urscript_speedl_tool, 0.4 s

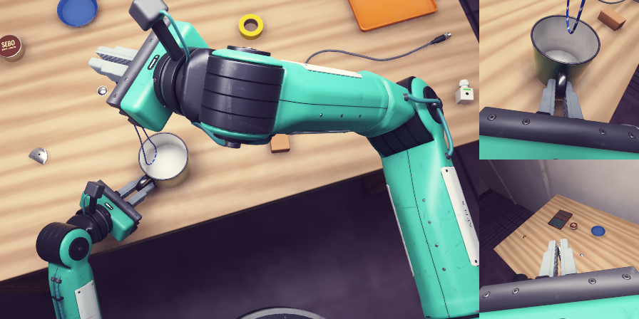R -156 536 267, -76 50 41, 47 0 88, 6. L -192 997 219, 53 57 63, 76 0 -65, 12. Camera 1892, 0 96 27, 100 0 0

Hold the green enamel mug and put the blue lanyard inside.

speedl(in_tool([0.000, 0.000, 0.000, 0.00, 0.00, 0.00]), a=5) # right
rq_move(255) # right
speedl(in_tool([0.000, 0.000, 0.000, 0.00, 0.00, 0.00]), a=5) # left
rq_move(255) # left
